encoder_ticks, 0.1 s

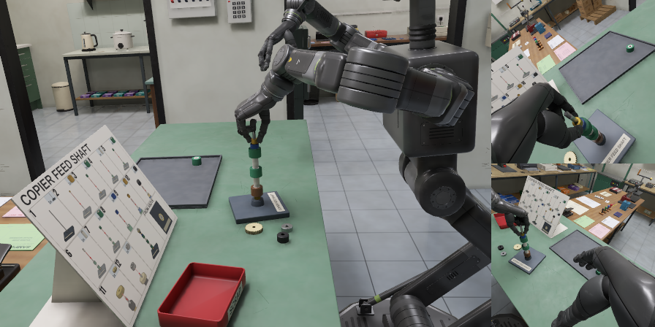R joints 121 71 -80 118 115 -72 39, 375 -193 338, -16 39 -91, 92 39 0, 96, tips 15 -12 123, 21 106 124, 4 106 125, -13 107 122, -28 104 102. L joints 121 52 -104 124 76 -64 74, 451 131 203, -2 -17 -98, -99 13 0, 3, tips 15 -34 124, 16 -60 126, 7 -44 69, -10 -40 61, -21 -40 55. Torso joints 251. Base. Camera 364 1199 540, 10 -93 -35, -99 -8 -6
3428,2856,1137,3387,3359,1223,2489,96,15,-12,123,21,106,124,4,106,125,-13,107,122,-28,104,102,3425,2641,865,3459,2910,1325,2885,3,15,-34,124,16,-60,126,7,-44,69,-10,-40,61,-21,-40,55,251,0,0,2048

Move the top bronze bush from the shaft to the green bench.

3428,2856,1137,3387,3359,1223,2489,96,15,-12,123,21,106,124,4,106,125,-13,107,122,-28,104,102,3426,2640,866,3458,2912,1324,2885,0,17,-47,119,18,-46,121,7,-44,67,-10,-40,59,-20,-40,54,251,0,0,2048
